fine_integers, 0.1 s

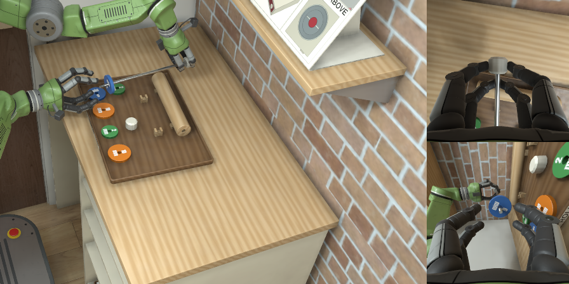R 414 14 118, 99 10 -3, -3 0 -100, 57, tips 19 -36 146, 18 37 147, -18 36 147, -18 -35 146. L 714 47 115, 40 4 -92, 11 -99 0, 26, tips 19 21 146, 18 -21 146, -18 -5 145, -18 4 145. Base. Camera 55 -1283 1272, 37 60 -71, 90 -41 12
41449,1376,11766,-12791,11614,-11229,5704,1884,-3604,14625,1842,3700,14676,-1842,3640,14680,-1842,-3526,14598,71392,4716,11510,-30509,-1660,-6340,2632,1895,2083,14567,1842,-2149,14573,-1842,-534,14470,-1842,411,14539,0,0,0

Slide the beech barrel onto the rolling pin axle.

40830,-2024,12791,-13816,12821,-10542,5702,1884,-3549,14627,1842,3654,14696,-1842,3609,14699,-1842,-3625,14698,71254,4815,11557,-30502,-1727,-6302,1166,1887,-301,13475,1742,1455,12777,-1842,2470,12458,-1842,-2686,12311,6,-3,-1
